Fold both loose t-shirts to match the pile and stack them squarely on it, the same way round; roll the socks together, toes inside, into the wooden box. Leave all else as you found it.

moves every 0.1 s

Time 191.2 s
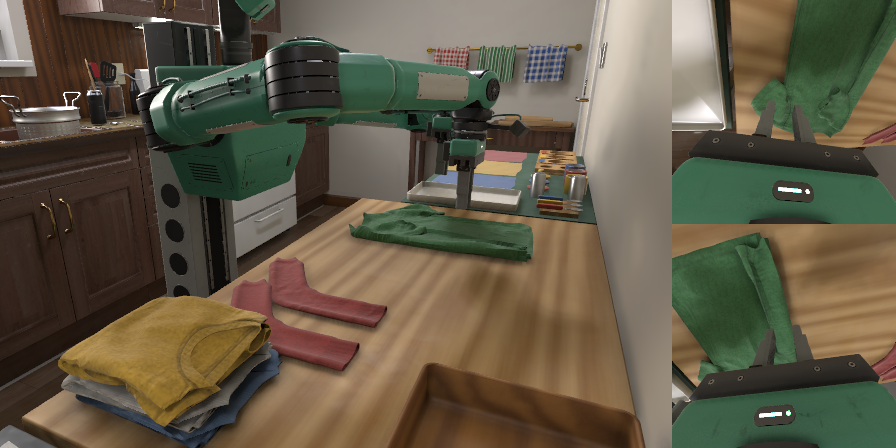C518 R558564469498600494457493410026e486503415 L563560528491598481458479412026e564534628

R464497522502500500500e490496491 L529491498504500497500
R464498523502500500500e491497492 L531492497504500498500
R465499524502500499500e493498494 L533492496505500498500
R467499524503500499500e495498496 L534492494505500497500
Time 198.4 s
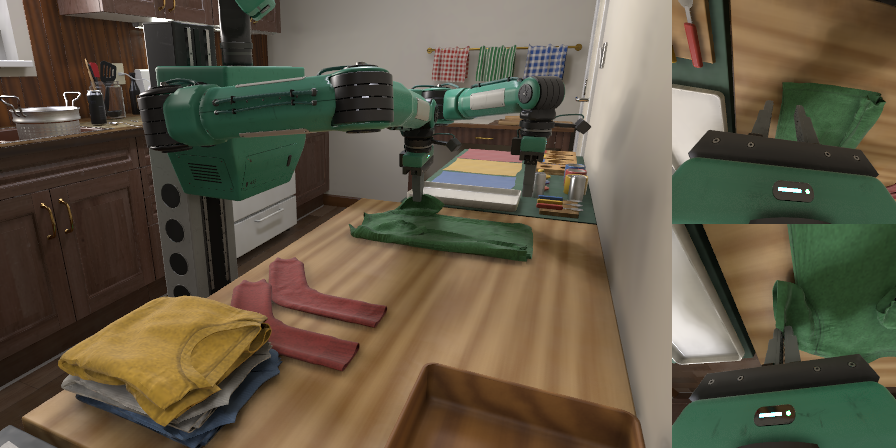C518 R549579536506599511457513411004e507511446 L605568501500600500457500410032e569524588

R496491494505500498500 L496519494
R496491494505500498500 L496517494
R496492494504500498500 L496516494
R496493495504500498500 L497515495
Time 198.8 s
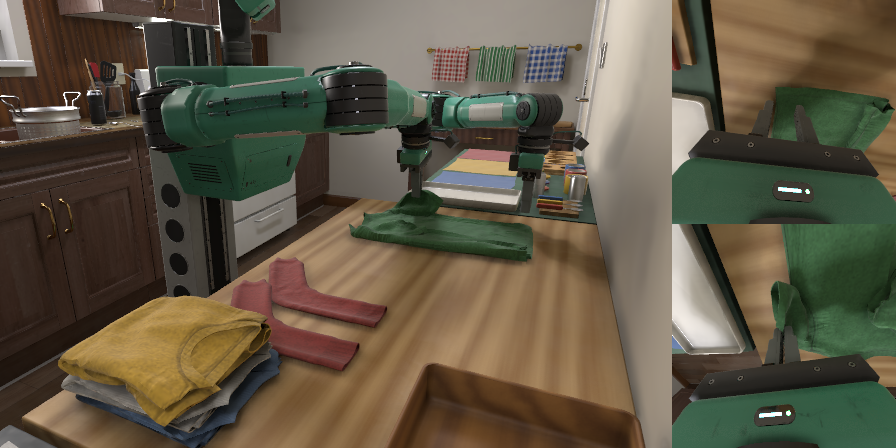C518 R548576534508598517458519412004e504511440 L604575499500600500457500410032e569529586

R497494495504500498500 L497513496
R497495495503500499500 L497510497
L498505498
hold
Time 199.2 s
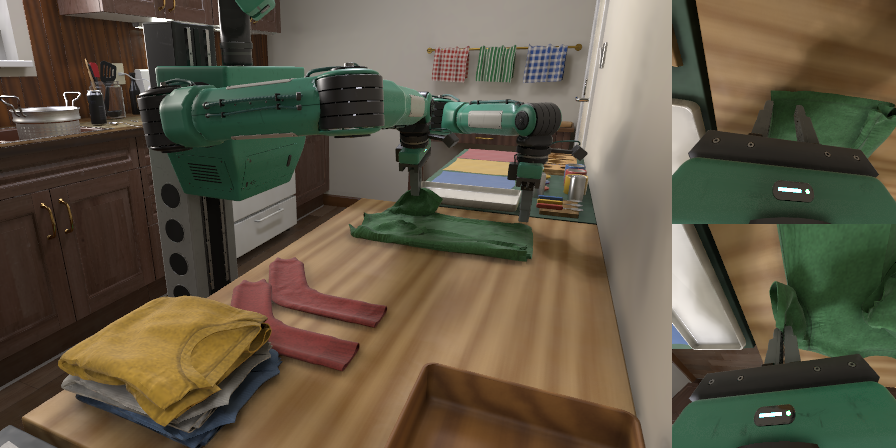C518 R547574532510597521458524412004e502511436 L603580498500600500457500410032e569531585

hold
R499499500
hold
L499500500
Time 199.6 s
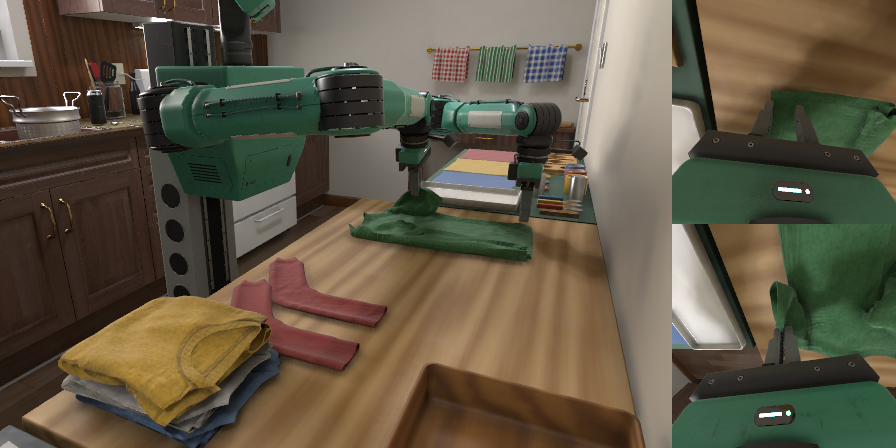C518 R547574532510597521458524412004e502511436 L603580498500600500457500410032e569531585

L499503500
L499506501
L499507501
L499509501
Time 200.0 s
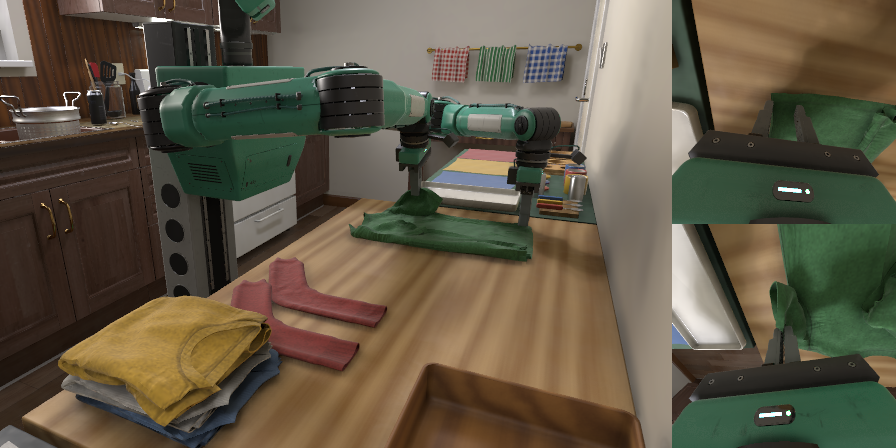C518 R547574532510597521458524412004e502511436 L603582498500600500457500410032e569533585

L499510500e499502499
L499509500
L499507500
L499506500
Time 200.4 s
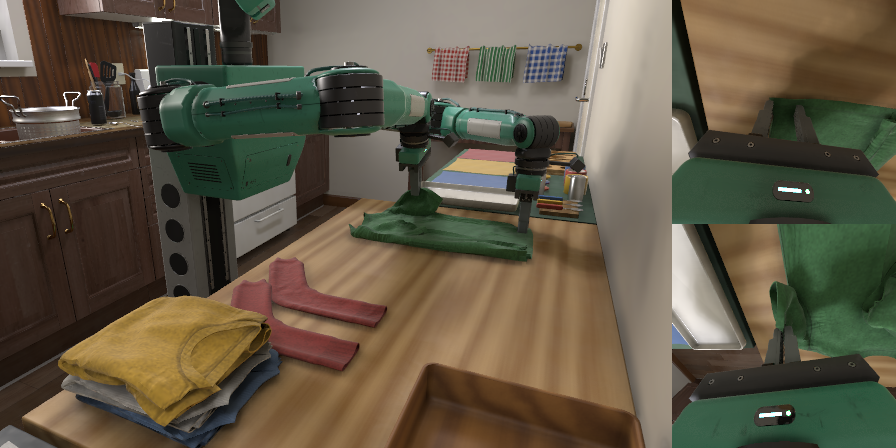C518 R547574532510597521458524412004e502511436 L604586498500600500457499410032e569533586

L499505501
hold
L499505500501500500495
L498505499
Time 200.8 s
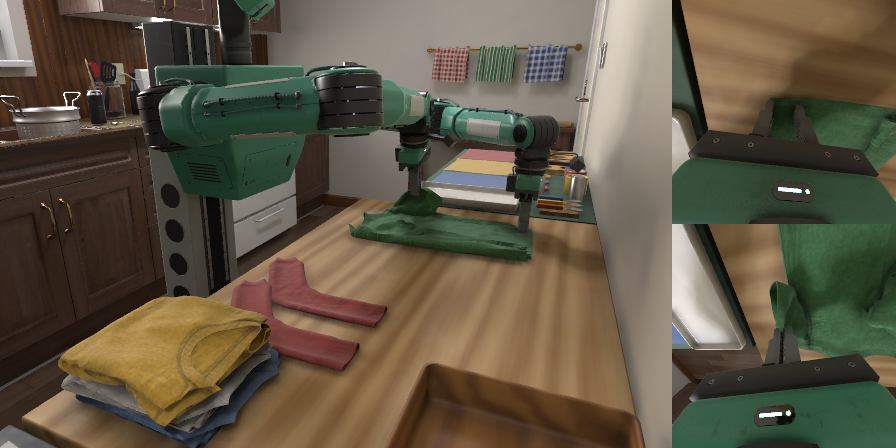C518 R547574532510597521458524412004e502511436 L603586498500600499457499410028e569534586

L498505498501500500490
L498505498
L497505498500500500495
L497505497
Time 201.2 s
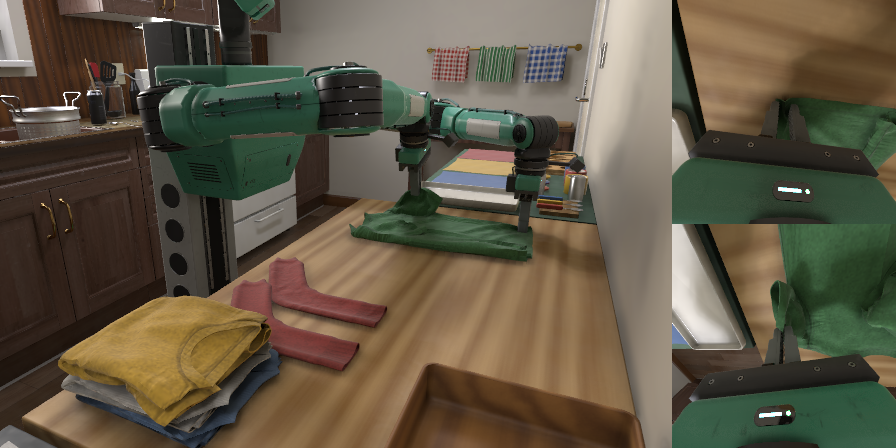C518 R547574532510597521458524412004e502511436 L603586497500600499457499410016e569534585

L497505497501500500495
L497505497
L497505497500500500497
L497505496
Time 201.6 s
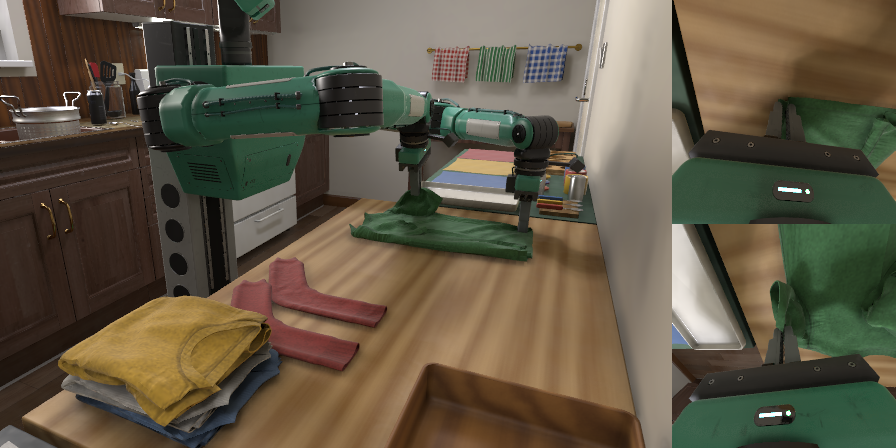C518 R547574532510597521458524412004e502511436 L603586496501600499457500410007e568534584

L497505496500500500495
L496505496
L496505497
hold
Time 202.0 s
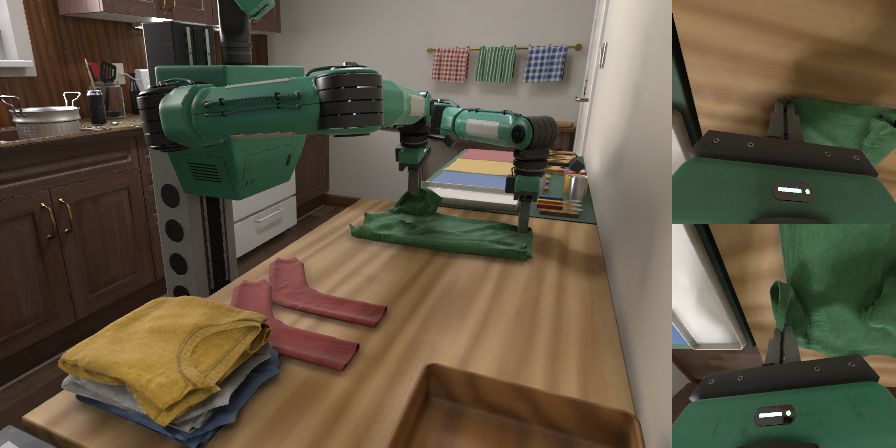C518 R547574532510597521458524412004e502511436 L602586495501600499458500409004e568534583

hold
hold
hold
hold
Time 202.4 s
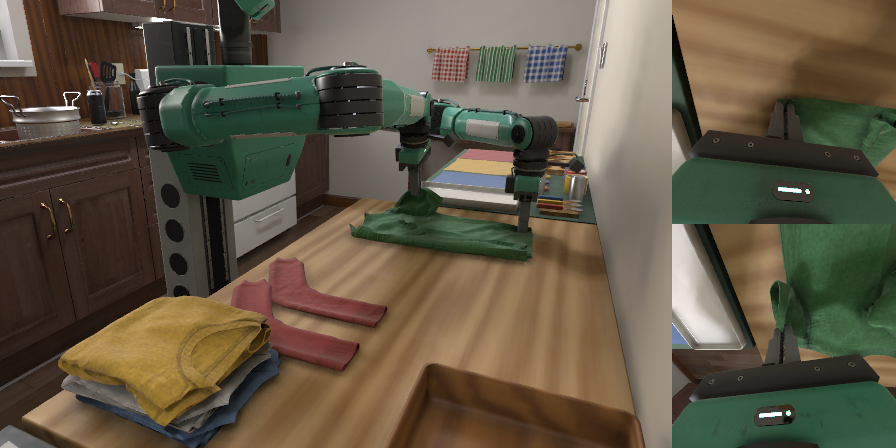C518 R547574532510597521458524412004e502511436 L602586495501600499458500409004e568534583

R499497498501500499500 L498503498501501501500
R498495497 L498501498502501500500
R497494495502500499500 L497498498502500499500
R496494495502499499500 L497496498502500499500
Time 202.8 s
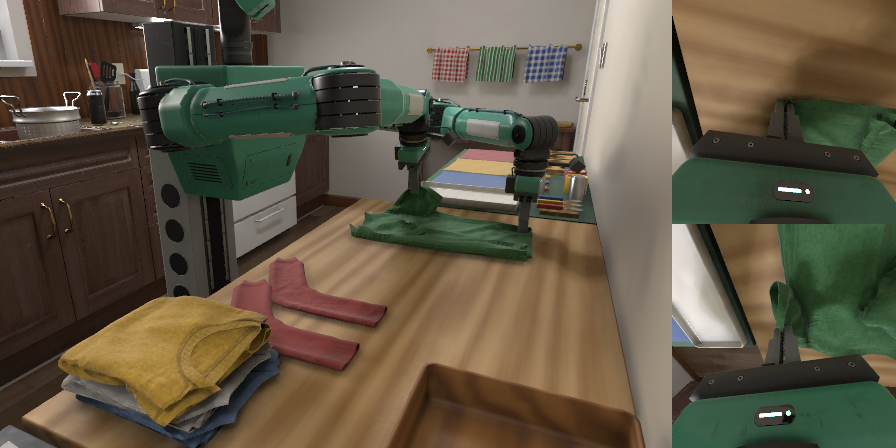C518 R547572530511597523458526413004e501511434 L602586495501600502457502410003e568533582

R496493495502499499500 L498494498502500499500
R496493494502500499500 L498492498502500499500
R495493492503500499500 L497492498502500499500
R495493491503500498500 L497492497503500499500
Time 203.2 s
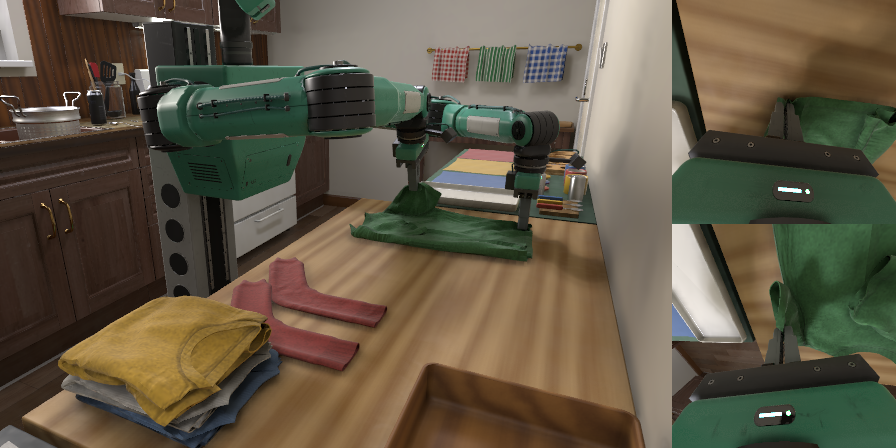C518 R545569527513595527459530414004e498511429 L601583494503600505457506410003e568532580

R494493490503500498500 L497492496504500498500
R493493489504500498500 L497492496504500498500
R493493487504500498500 L497492495504500498500
R492493486504500498500 L496493494505500497500
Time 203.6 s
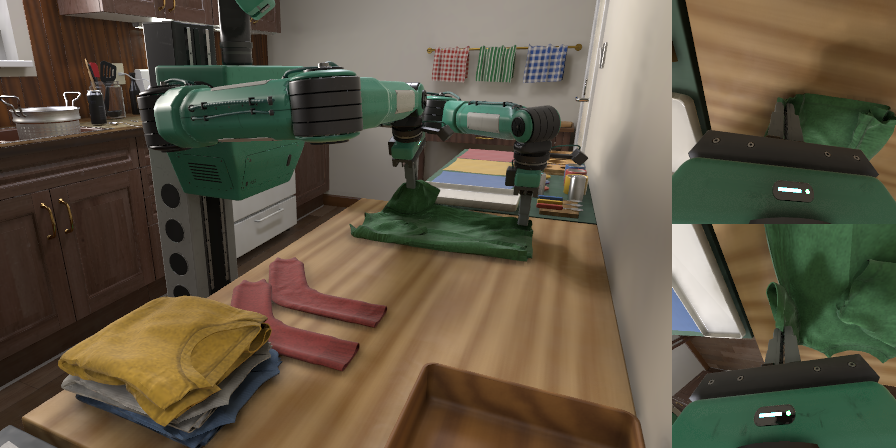C518 R543566522516593532460536416004e493512422 L600580492506599511457513410003e567529575

R492493485505500498500 L496494494505500497500
R492494484505500498500 L496494494505500498500
R491497484504500498500 L496496494505500498500
R491500485504500498500 L496499494506500497500
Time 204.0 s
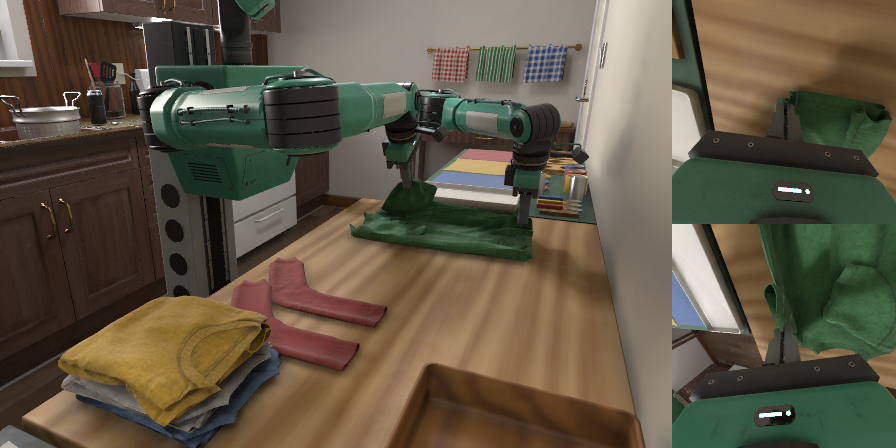C518 R539565515519590539461543418003e486514413 L599579489509598519458522412003e566527569

R491503485505500498500 L497500495506500497500
R491505484505500498500e479509481 L496500494506500497500
R492506484505500498500e480510483 L496500494506500497500e494495480
R492506485504500498500 L497499495506500497500e493496481
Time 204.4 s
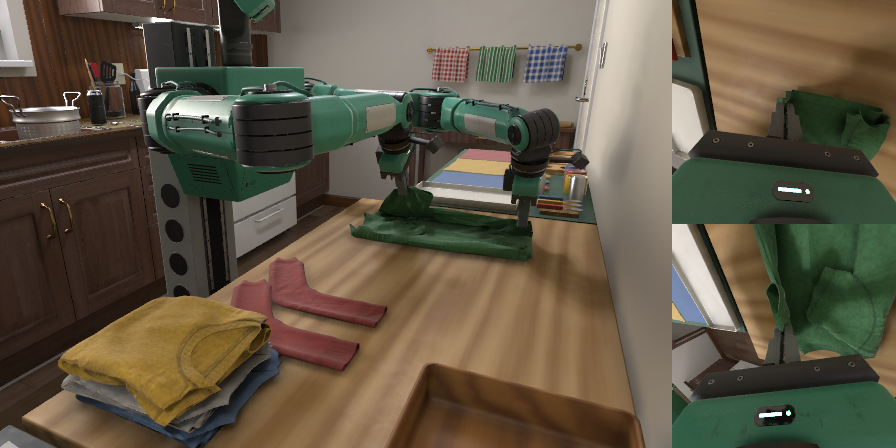C518 R536567509521587545462549422003e476518404 L598579486513595527459530414003e564525561

R492508485504500498500 L497499495505500497500e493500483
R493509486504500498500 L496502496505500497500e493502484
R493509488504500498500 L497502496505500497500e493500484
R493509489504500498500 L497501497505500498500
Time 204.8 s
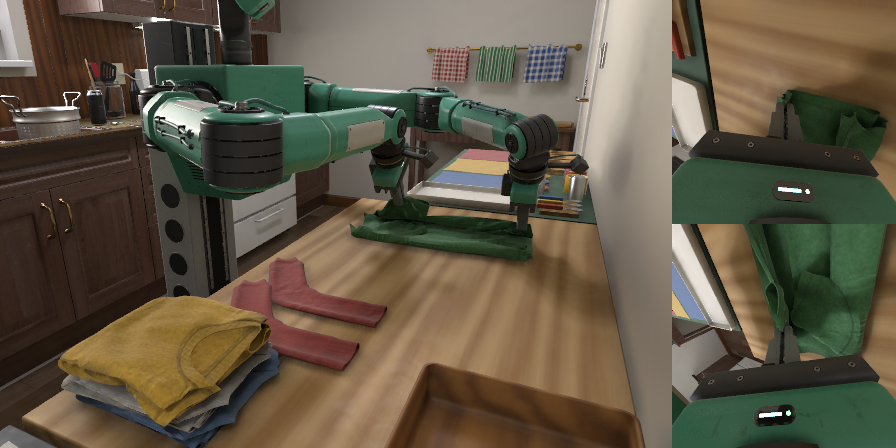C518 R533571502524583550464555425003e467523398 L597580484517592535461539417003e561525555

R494508490504500498500 L497501497504500498500
R495508491503500498500 L498501497504500498500
R495510492503500499500 L498503498504500498500
R496510493503500499500 L498503498503500498500
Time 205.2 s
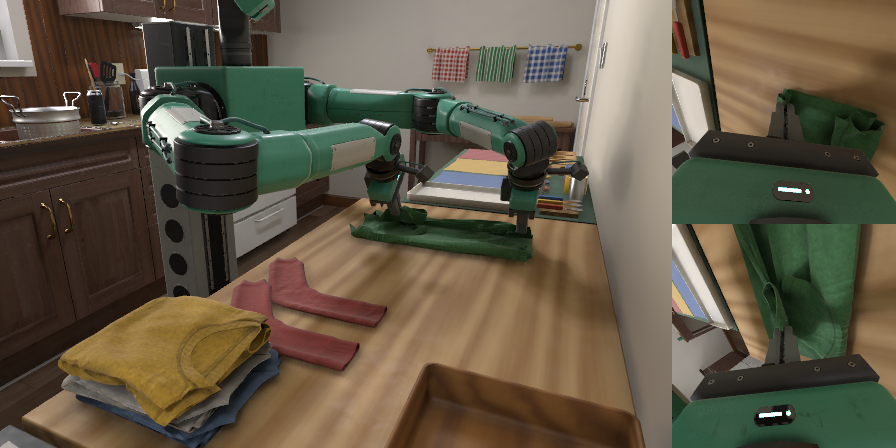C518 R531575497526579555466561428003e460529394 L596581482520589541462546420003e559525550

R496509494502500498500 L498503498503500499500
R496508495502500499500 L498503499503500499500
R497507495502500499500 L498502499502500499500
R498507496 L499502500502500499500
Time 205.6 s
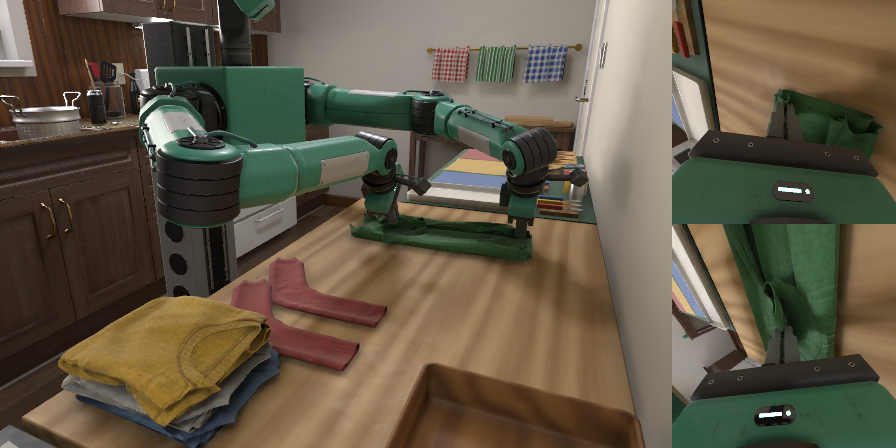C518 R530579495527577557467563430003e454532392 L595582481521587544463549421003e557526546

R498504499 L499501501
hold
hold
hold
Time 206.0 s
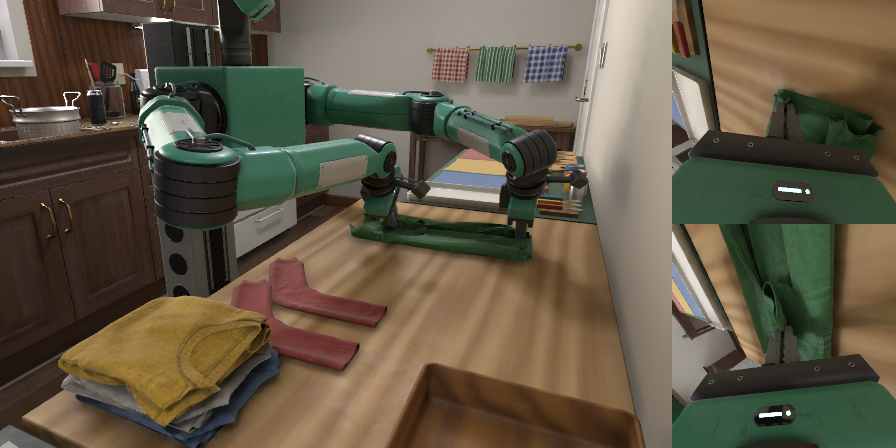C518 R529580494527577557467564430003e454533392 L595583481522587545463550422003e556526546

hold
R500499502 L499499502
R501499502
R501499502 L500499502
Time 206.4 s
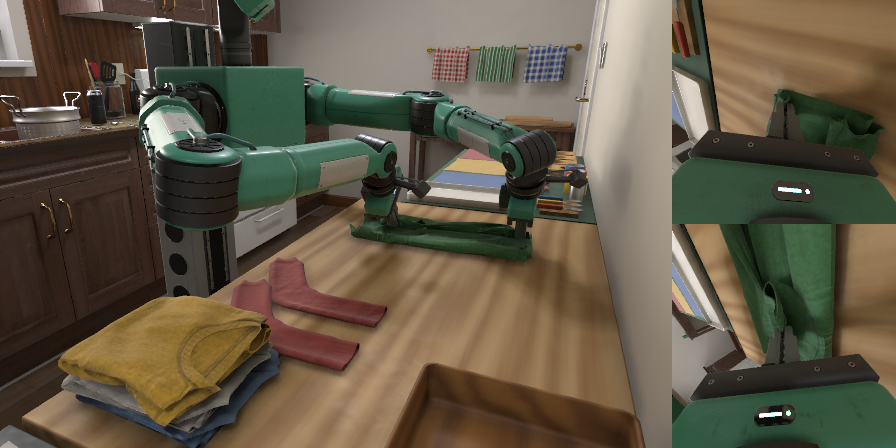C518 R530580494527577557467564430003e454533392 L595583481522587545463550422003e556526546

R500499502501500499500 L500499502
hold
R499499501500500500500
hold
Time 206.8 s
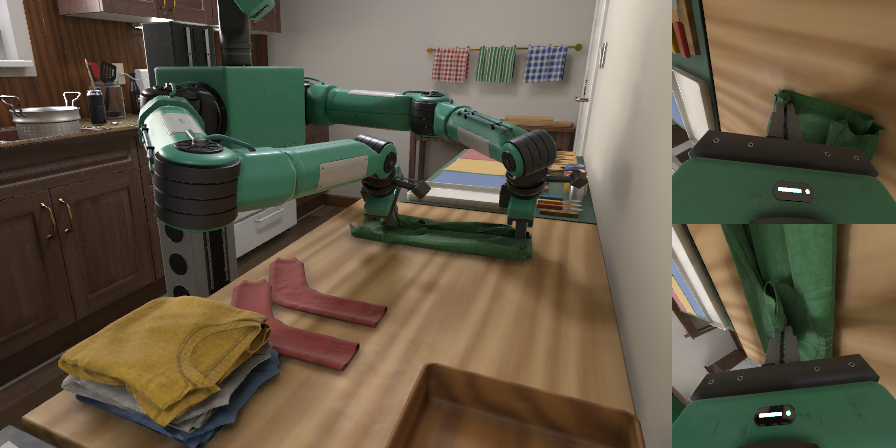C518 R530580494528577558467564431003e454533392 L595583481522587545463550422003e556526546

hold
hold
R499500501500500500510 L500499503500500500510
R499500501500500500507 L501499505500500500507
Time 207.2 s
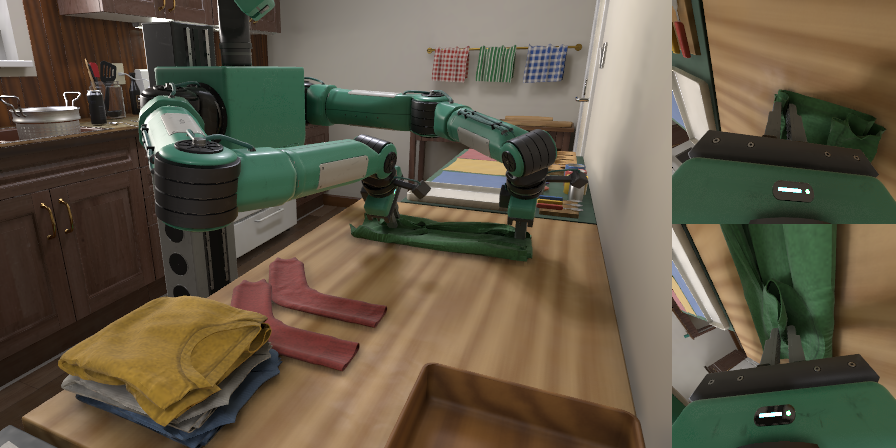C518 R529580494528577558467564431013e454533392 L596583482522587545463550422013e557526546

R499500500
R499500500500500500504 L500499503500500500505
R499499500
R499499499500500500505 L499499501500500500503
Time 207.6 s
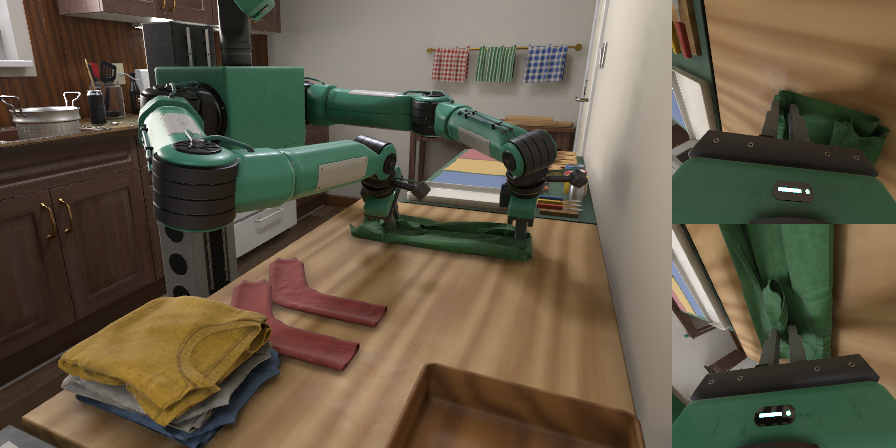C518 R529580494528577558467564431014e453533392 L596583482521587545463550422015e557526547

R498500497 L499499499
R497500496 L498499498
R496499495 L496498496
R495500494500500500503 L496498494499500500503
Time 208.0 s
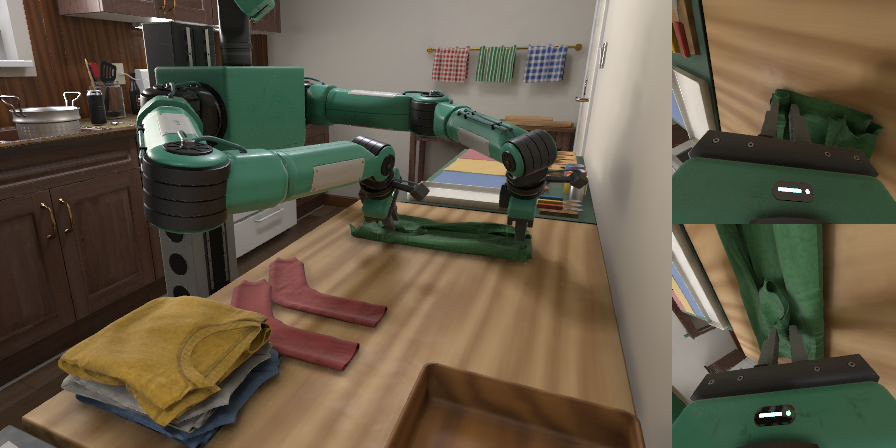C518 R528580491528577558467564431020e451533391 L595583480521587545463550422020e556526545

R495500493 L496498494
R496499493 L496498495
R496498493 L497497496499500500500
R496497493499500500504 L497495497497500501504
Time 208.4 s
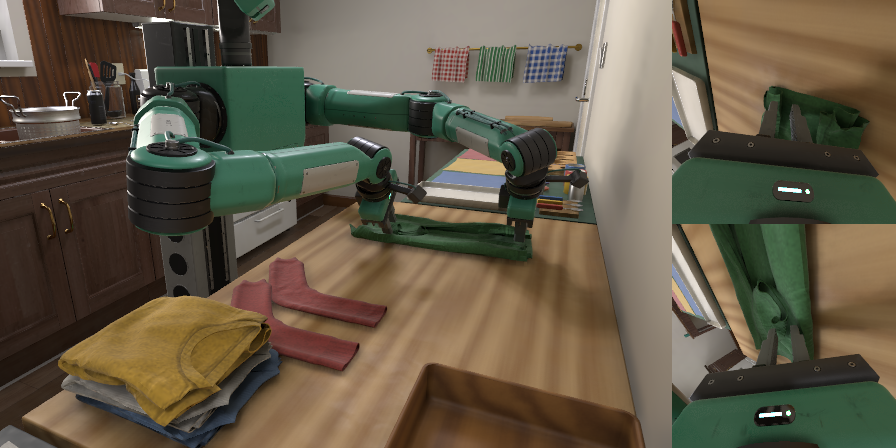C518 R526580487528577558467564431024e446533389 L594582478521587544462549421024e555526543

R495494494 L496491498496500502500
R495490495 L497488499496500502503
R495487494e493491497 L497486499495500502500
R494487494 L496486499495500502500
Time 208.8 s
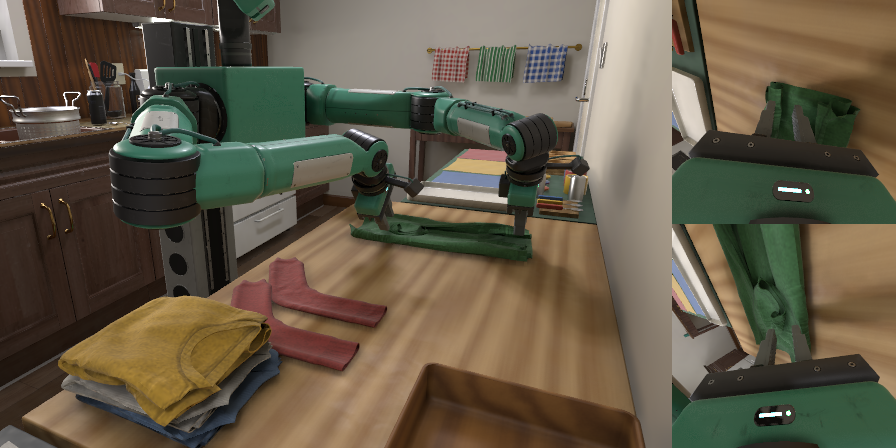C518 R524576484528577558467564431024e443531388 L592577476518591538461542418027e556524546

R496491497 L497491500
R499497500500500500503
L500499501
hold
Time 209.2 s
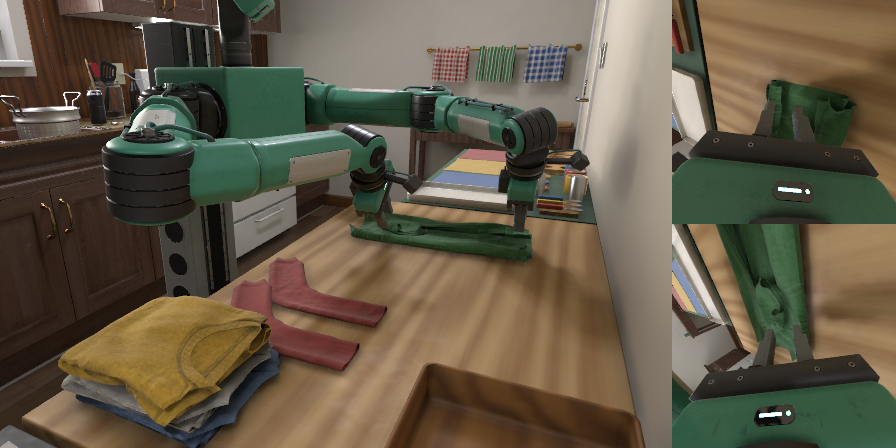C518 R524575483528577558467564431027e441530387 L592576476518591537461541418027e557524546

hold
hold
R497496500499502502500 L499495506498501501500
R496493498499504504500 L498491510496503503500e509495517
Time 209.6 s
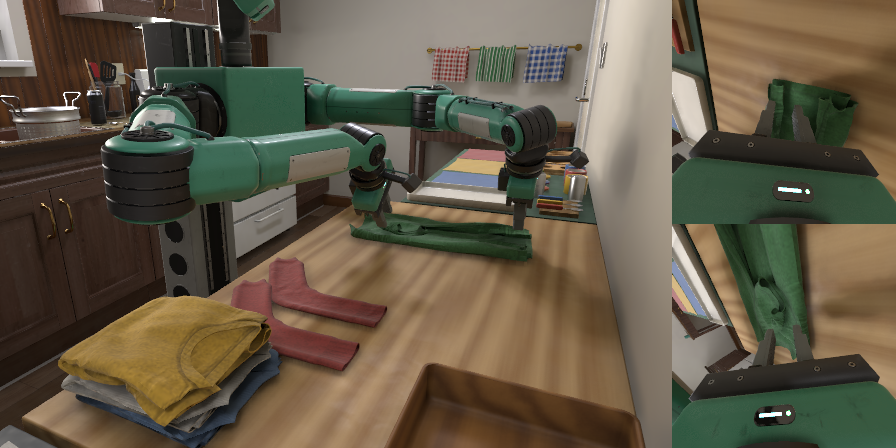C518 R523574483527578557464563431027e441529387 L592574477517592535459539417027e558523548

R495491498498505504500 L498489513495505504500e511494521
R494491498498505505500 L497489513495505504500
R494490497498506506500 L496488514494505504500
R493490497498507506500 L495487515494505504500
